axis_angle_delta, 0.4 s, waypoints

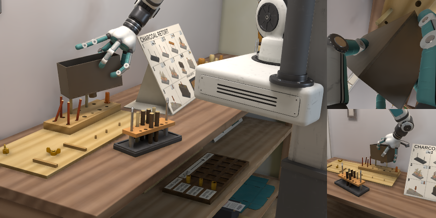R 715 -42 185, 18 61 -77, -96 28 0, 72, tips 0 -47 146, 90 -29 145, 26 33 146, -27 34 146, -98 -32 141. Base. Camera -531 1188 580, 60 -75 -29, -77 -64 6

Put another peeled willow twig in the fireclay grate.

position: 0.0 -0.1 0.5; rotation: 0.84 -0.55 0.02 0.5; gripper: 5.7; thumb: 0.0 3.7 -1.6; index: -0.1 0.0 0.0; middle: 0.0 -2.4 -0.8; ring: 0.0 -3.0 -1.1; little: -0.3 -0.1 -0.2
base: 0.0 0.0 0.0
